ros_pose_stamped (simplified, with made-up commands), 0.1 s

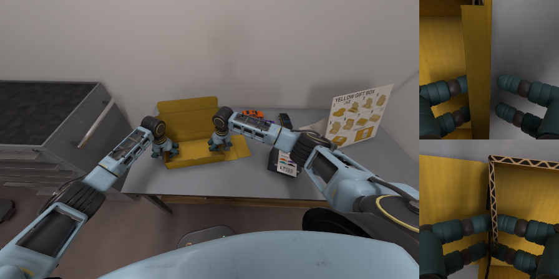R 502 -152 16, 0 0 -100, -7 100 0, 0, tips 19 -2 107, 19 12 107, -19 6 110, -19 -8 110. L 523 115 5, 0 0 -100, 5 100 0, 15, tips 19 15 109, 19 -16 110, -19 -17 110, -19 15 109. Base. Head -12 53. Camera 126 -16 622, 59 -13 -80, -21 -98 0
right_pose: {position: {x: 0.5018, y: -0.1517, z: 0.0163}, orientation: {x: -0.033, y: 0.999, z: 0.001, w: 0.002}}
right_gripper: {position: 0.0000}
right_thumb: {thumb_x: 0.0186, thumb_y: -0.0024, thumb_z: 0.1074}
right_index: {index_x: 0.0186, index_y: 0.0118, index_z: 0.1075}
right_middle: {middle_x: -0.0186, middle_y: 0.0058, middle_z: 0.1097}
right_ring: {ring_x: -0.0186, ring_y: -0.0078, ring_z: 0.1097}
left_pose: {position: {x: 0.5227, y: 0.1154, z: 0.0049}, orientation: {x: 0.023, y: 1.000, z: -0.001, w: 0.000}}
left_gripper: {position: 0.0152}
left_thumb: {thumb_x: 0.0187, thumb_y: 0.0152, thumb_z: 0.1091}
left_index: {index_x: 0.0186, index_y: -0.0162, index_z: 0.1102}
left_middle: {middle_x: -0.0186, middle_y: -0.0167, middle_z: 0.1099}
left_ring: {ring_x: -0.0186, ring_y: 0.0148, ring_z: 0.1091}
base: {forward: 0.0000, left: 0.0000, turn_left: 0.000}
head: {pan: -0.214, tilt: 0.927}

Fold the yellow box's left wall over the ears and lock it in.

right_pose: {position: {x: 0.5021, y: -0.1519, z: 0.0137}, orientation: {x: -0.033, y: 0.999, z: -0.001, w: 0.001}}
right_thumb: {thumb_x: 0.0186, thumb_y: 0.0013, thumb_z: 0.1048}
right_index: {index_x: 0.0186, index_y: 0.0055, index_z: 0.1038}
right_middle: {middle_x: -0.0186, middle_y: -0.0043, middle_z: 0.1024}
right_ring: {ring_x: -0.0186, ring_y: 0.0027, ring_z: 0.1024}
left_pose: {position: {x: 0.5225, y: 0.1167, z: 0.0043}, orientation: {x: 0.023, y: 1.000, z: -0.002, w: 0.000}}
left_gripper: {position: 0.0139}
left_thumb: {thumb_x: 0.0187, thumb_y: 0.0147, thumb_z: 0.1086}
left_index: {index_x: 0.0186, index_y: -0.0146, index_z: 0.1087}
left_middle: {middle_x: -0.0186, middle_y: -0.0150, middle_z: 0.1089}
left_ring: {ring_x: -0.0186, ring_y: 0.0153, ring_z: 0.1092}
base: {forward: 0.0002, left: 0.0000, turn_left: 0.000}
